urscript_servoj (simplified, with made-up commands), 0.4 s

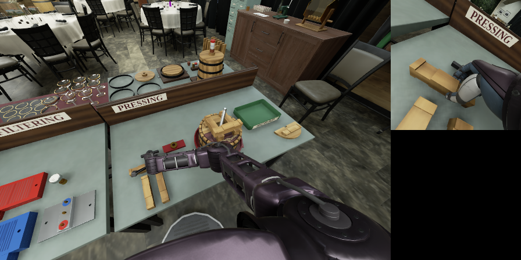R joints 49 4 -93 77 13 -58 90, 459 148 788, -4 22 -98, 99 15 0, 27, tips 13 18 105, 20 57 106, 5 57 105, -9 35 47, -18 35 43. Torso joints 732. Base. Head -14 52. Camera 124 -20 1446, 60 -15 -78, -25 -97 0
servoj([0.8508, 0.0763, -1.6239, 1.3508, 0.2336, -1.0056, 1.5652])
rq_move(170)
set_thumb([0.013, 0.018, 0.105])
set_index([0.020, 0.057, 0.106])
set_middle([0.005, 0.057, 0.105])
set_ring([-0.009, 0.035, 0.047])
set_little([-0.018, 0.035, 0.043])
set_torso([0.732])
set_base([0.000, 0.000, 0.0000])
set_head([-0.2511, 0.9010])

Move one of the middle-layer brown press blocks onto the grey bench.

servoj([0.8517, 0.0688, -1.6290, 1.3457, 0.2318, -1.0216, 1.5603])
rq_move(127)
set_thumb([0.013, 0.009, 0.105])
set_index([0.019, 0.068, 0.105])
set_middle([0.005, 0.068, 0.105])
set_ring([-0.009, 0.035, 0.049])
set_little([-0.018, 0.034, 0.045])
